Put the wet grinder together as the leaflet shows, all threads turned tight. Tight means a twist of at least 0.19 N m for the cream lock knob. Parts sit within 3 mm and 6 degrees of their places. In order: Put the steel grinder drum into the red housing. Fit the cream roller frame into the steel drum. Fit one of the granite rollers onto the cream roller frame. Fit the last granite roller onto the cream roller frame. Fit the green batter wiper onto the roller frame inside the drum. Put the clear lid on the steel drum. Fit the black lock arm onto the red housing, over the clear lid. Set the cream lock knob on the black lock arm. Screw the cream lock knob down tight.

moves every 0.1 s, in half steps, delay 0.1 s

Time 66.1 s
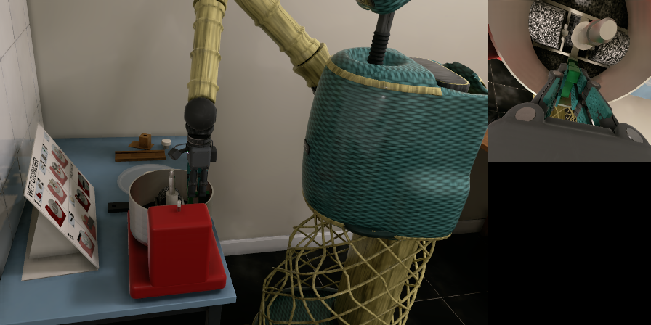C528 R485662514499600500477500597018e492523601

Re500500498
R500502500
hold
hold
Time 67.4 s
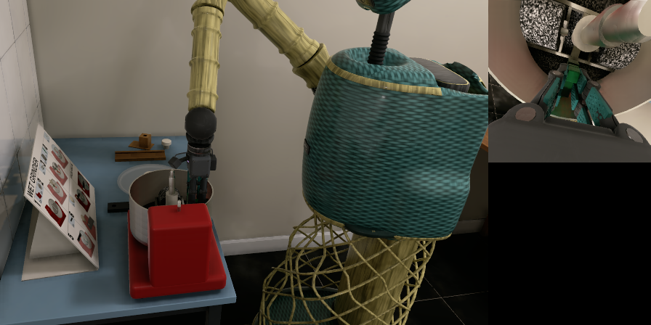C528 R485669514498600500477499597018e490526597

hold
hold
R500500500500500500516
hold
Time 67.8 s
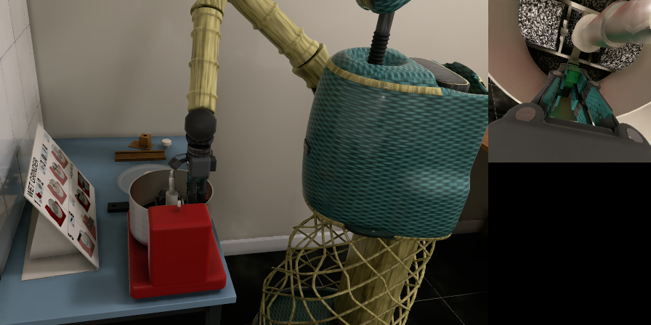C528 R485670514498600500477499597018e490526597

hold
hold
R502494500
R502482500
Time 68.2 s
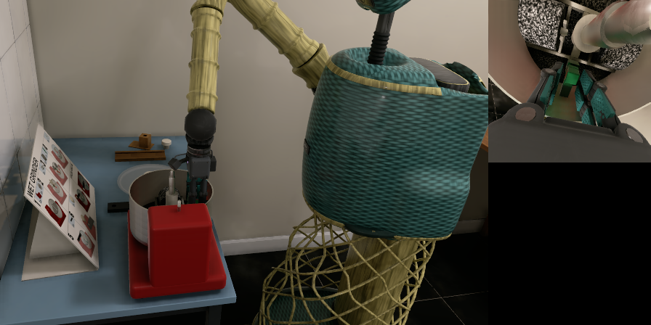C528 R485670514498600500477499597034e490526597

R500462500
R500442502
R499432514500500500503
R498436532500502500500
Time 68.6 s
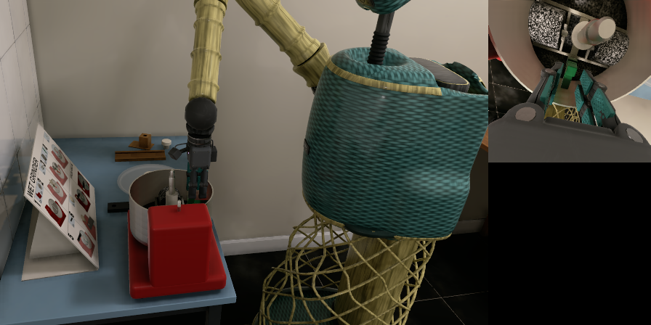C528 R485660514498600500477500597034e493523601

R493450556500506498509
R489474584500508498500e520492592
R481492604500510500515e520500602
R475504615500512500500
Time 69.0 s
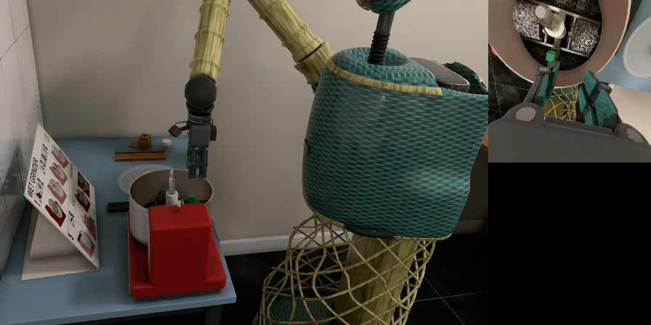C528 R483651529499600500482500598048e498518618

R469512616500512498516
R461522613502512498500
R454536605502510500512
R450550598502510500500e499534565
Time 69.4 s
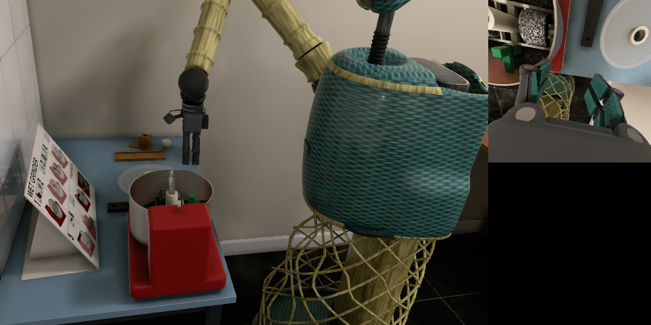C528 R475655553499600499491501600075e503520640

R447562591502510500506e489544555
R442572584502510500500e482546541
R437574579502510500500e477548532
R434574575502510500500e476550528
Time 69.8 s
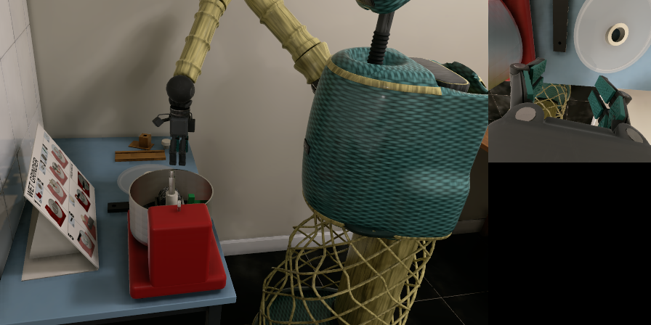C528 R464668573500600499498501600086e501530653

R429574571502510500500e475554524
R425574569502510502500e472556519
R426570563502510502500
R432560554502508500500
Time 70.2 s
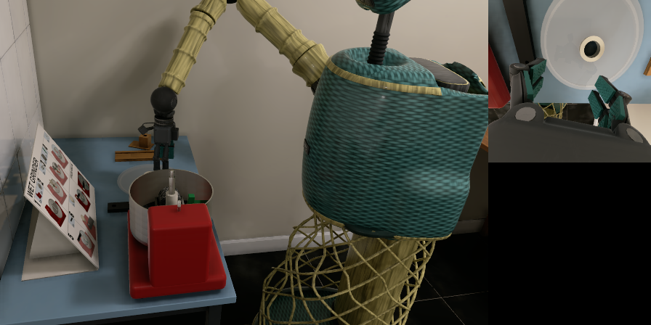C528 R449684588500600500505500600086e496542660

R445546538502506500500
R463530523
R480516510
R491506502500500502500
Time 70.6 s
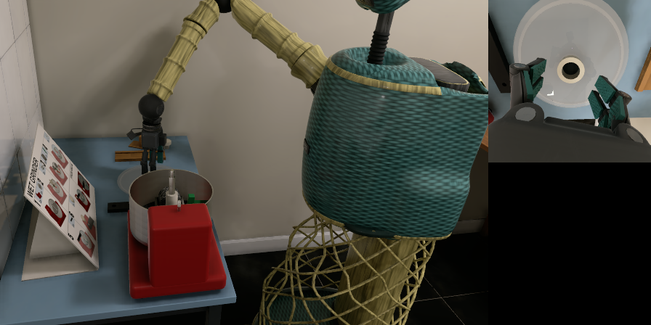C528 R438693596501600500509500600086e492550661

R496500501
hold
hold
hold
R498510498
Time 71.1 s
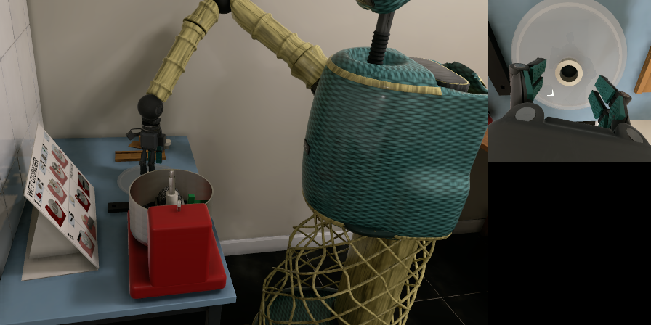C528 R438693596500600500509500600086e491551662

R498520498
R500534498
R500540498e482524490
R500534498e485522493
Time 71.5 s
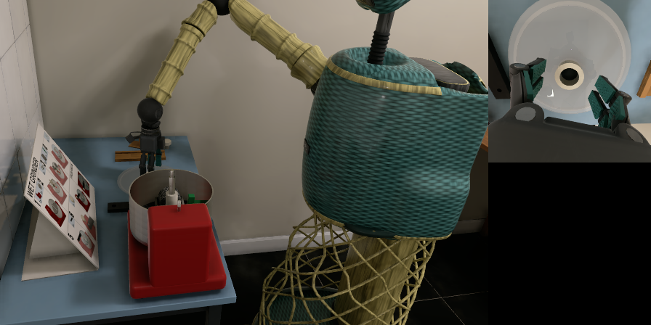C528 R437698596500600500509500600086e489553660

R500522498e491514496
hold
R500502500
hold
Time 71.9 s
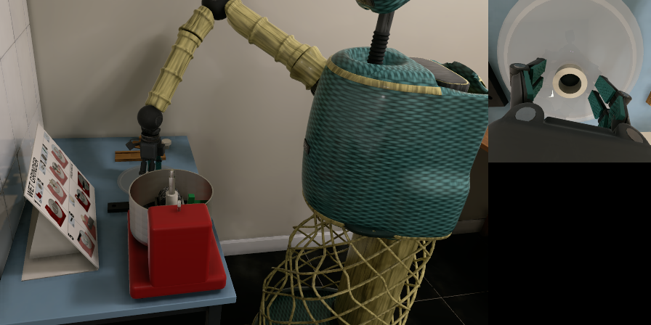C528 R437703595500600500509500600086e487557659

R500500500500500500460
R500498500500500500460
R502498498500502500460
R502500498500502500471
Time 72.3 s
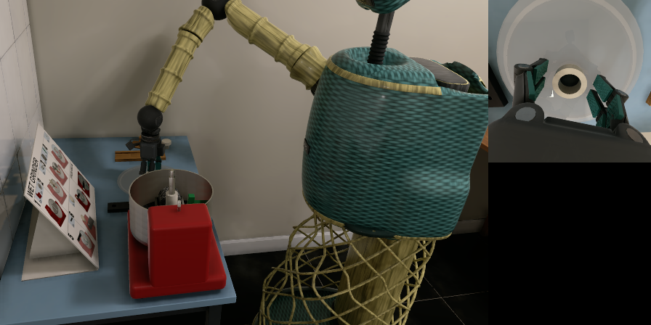C528 R437703596500600500509500600071e487557659

R500500500
hold
hold
hold
R501486496
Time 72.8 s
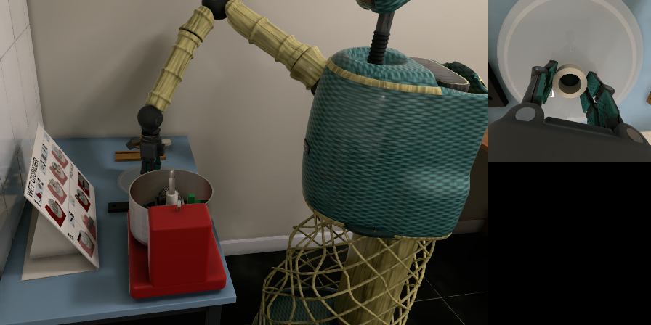C528 R437703596500600500510500599052e487557659

R504468491
R508442479
R511418467e526454501
R513398454e531444496
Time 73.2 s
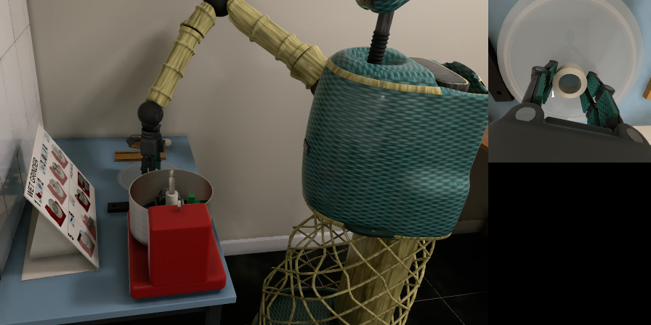C528 R438697594500600500510500599052e489552659

R520388443e533440490
R523384437e533438486
R523384435e532440484
R524386433e530444482
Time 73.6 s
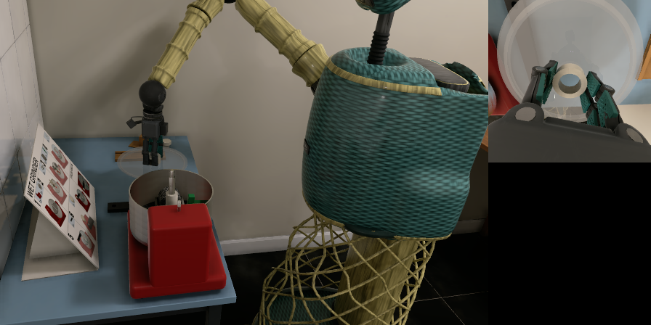C528 R442674583500600500510500599052e496540657

R524392429
R526402420
R530414410
R535426399
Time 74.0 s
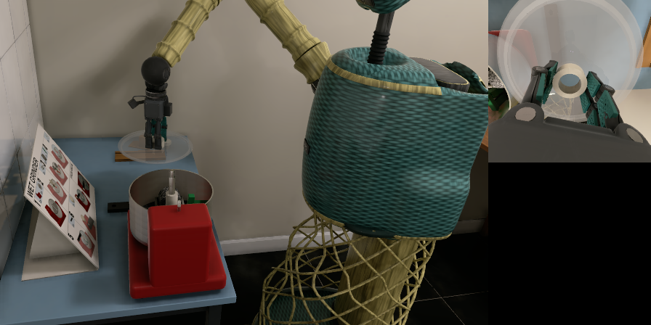C528 R447651568500600500510500599052e502527651

R538436391498498500500e501466435
R541450386e496474428
R542462384e492476419
R542478380e488480408
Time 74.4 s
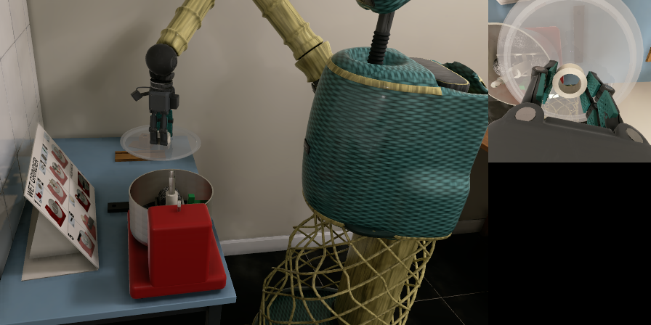C528 R456637545500600500509500600052e503519637

R542492380e485488403
R538504389
R533508407
R523508435
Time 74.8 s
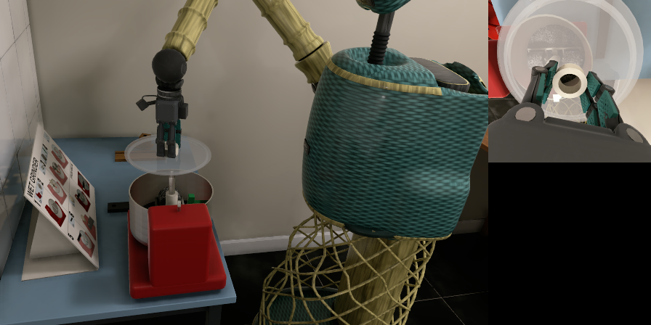C528 R465635520500600500509500600052e501515616

R514504462
R507502483
R504500493
hold
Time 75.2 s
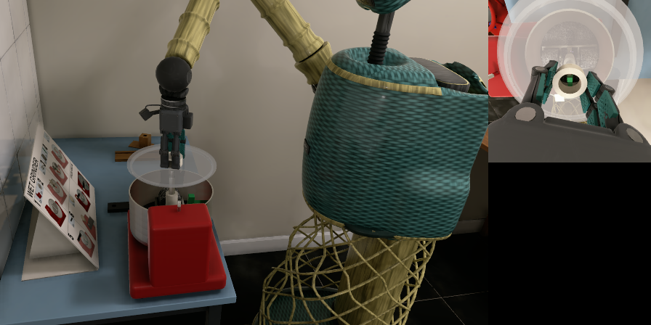C528 R468636510500600500509500600052e500515607

hold
hold
hold
hold
R500500500
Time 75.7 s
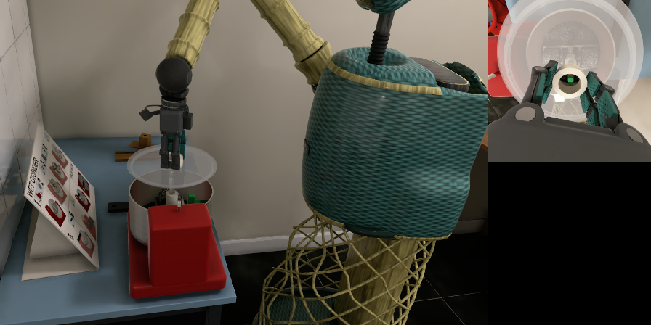C528 R468636510500600500509500600052e500515607

hold
R500500500500500498500
hold
hold
R500498500
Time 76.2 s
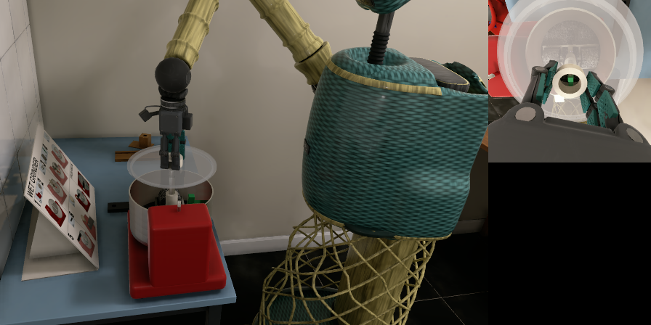C528 R468636510501600500509500600052e499516607

hold
R500504500
R500510500
R500524500
R498536500502500502500
R500546500
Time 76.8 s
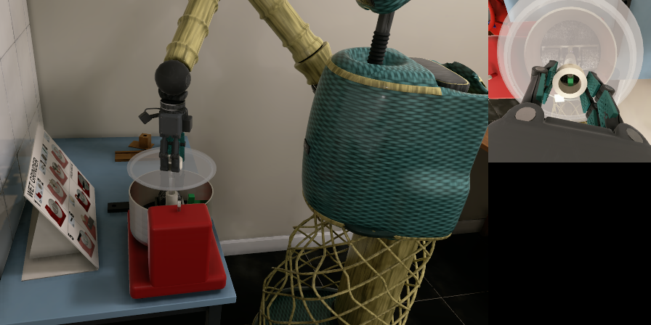C528 R468639510501600500509500600052e498517606

R502548500500500500500
R502548500
R500544500
R500536500
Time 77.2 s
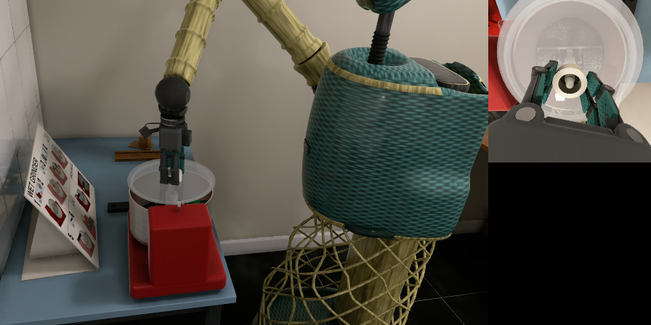C528 R468650510500600500509500600052e495520602

R500526498
R502516500
R502510500
R500504500
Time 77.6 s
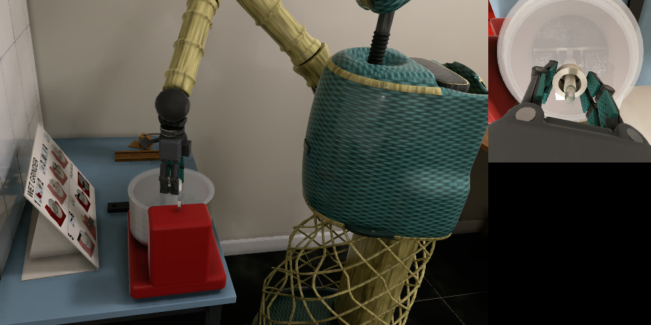C528 R468656510500600500509500600052e493522599

hold
hold
R500502500500500500523
hold
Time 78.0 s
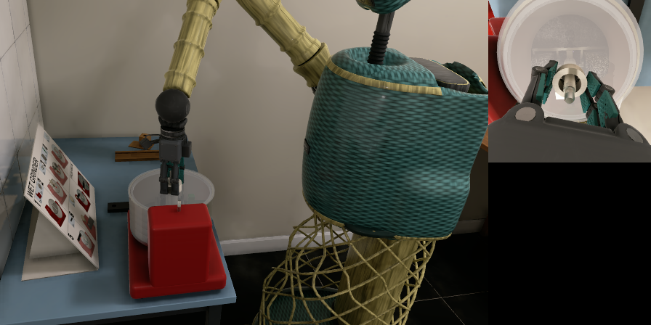C528 R468657510500600500509500600052e493522598

hold
hold
R500492500
R500482500
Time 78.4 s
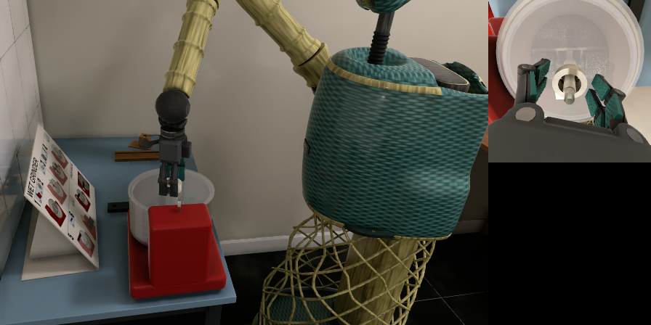C528 R468657510500600500509500600075e493522598

R498464502
R492444509500498500500e513486535
R483432525500494500497e516486554
R471432543500490500500e515490568
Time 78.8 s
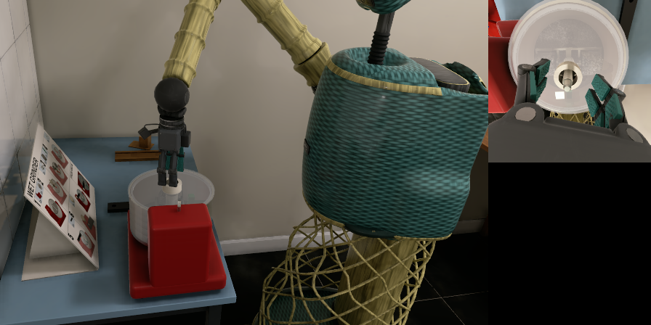C528 R467647511500600500508500600075e495520603

R458448559500488500497e507502577
R447476573500484500500
R438508584500482500500
R436536587502482500500
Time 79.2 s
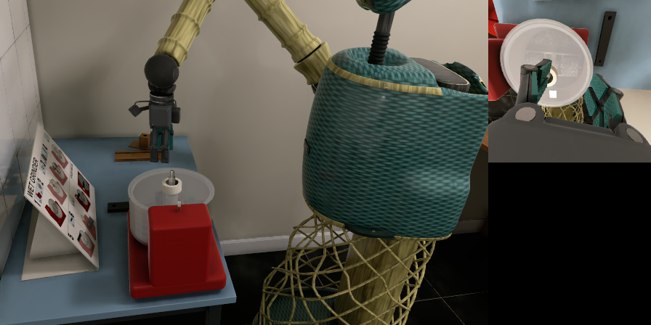C528 R457639525500600500498500600071e497520619

R438554584502482500497
R441562582500480500500
R446568577500482502500
R451572570502486502500e476552540
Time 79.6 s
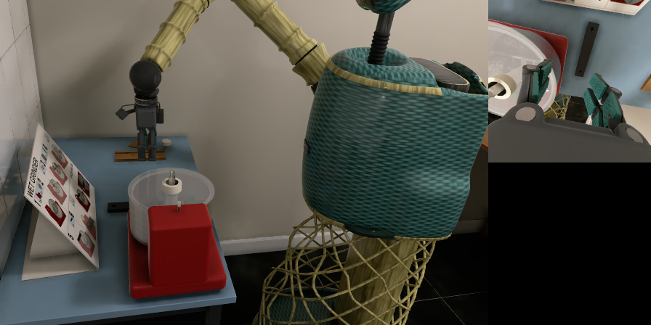C528 R443650543501600500483501599068e492530633

R463582552502490502500
R477592532500492500500
R489600516
R497606505e462550476
